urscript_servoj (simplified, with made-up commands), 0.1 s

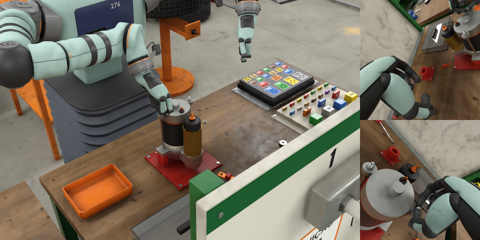R joints 94 47 -80 127 91 -108 137, 422 -51 179, -1 0 -100, 100 -1 -1, 0, tips 14 30 91, 17 47 92, 5 37 57. L joints 117 90 -107 124 111 -47 29, 444 212 252, 0 0 -100, -77 64 0, 15, tips 14 -20 91, 14 -59 92, 6 -37 62. Torso joints 277. Base. Camera 1133 -520 795, -64 48 -60, 62 79 -3
right: servoj([1.6392, 0.8200, -1.3887, 2.2130, 1.5895, -1.8866, 2.3966])
right: rq_move(255)
right: set_thumb([0.014, 0.030, 0.091])
right: set_index([0.017, 0.047, 0.092])
right: set_middle([0.005, 0.037, 0.057])
left: servoj([2.0456, 1.5626, -1.8594, 2.1652, 1.9321, -0.8284, 0.5137])
left: rq_move(207)
left: set_thumb([0.014, -0.020, 0.091])
left: set_index([0.014, -0.059, 0.092])
left: set_middle([0.006, -0.037, 0.062])
set_torso([0.277])
set_base([0.000, 0.000, 0.0000])

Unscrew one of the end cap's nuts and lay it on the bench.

right: servoj([1.4645, 0.9287, -1.2355, 2.2435, 1.4210, -1.5795, 1.7484])
right: set_thumb([0.016, 0.039, 0.086])
right: set_index([0.017, 0.038, 0.087])
right: set_middle([0.005, 0.038, 0.056])
left: servoj([2.0467, 1.5646, -1.8595, 2.1675, 1.9315, -0.8297, 0.5150])
left: rq_move(205)
set_base([0.000, 0.000, 0.0001])
